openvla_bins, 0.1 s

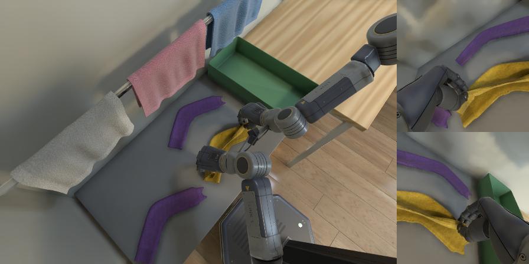R 174 -26 800, 1 38 93, -56 -77 32, 0, tips 16 43 122, 20 59 125, 4 57 125, -12 53 122, -28 55 109. L 44 102 746, 2 39 92, 89 42 -20, 0, tips 16 -44 121, 21 -57 125, 4 -56 124, -12 -54 121, -28 -56 109. Camera 775, -3 -40 -92

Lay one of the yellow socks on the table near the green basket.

129 130 130 128 128 128 0 128 128 128 128 128 128 128 128 128 128 128 128 128 128 128 130 130 130 128 128 128 0 128 128 128 128 128 128 128 128 128 128 128 128 128 128 128
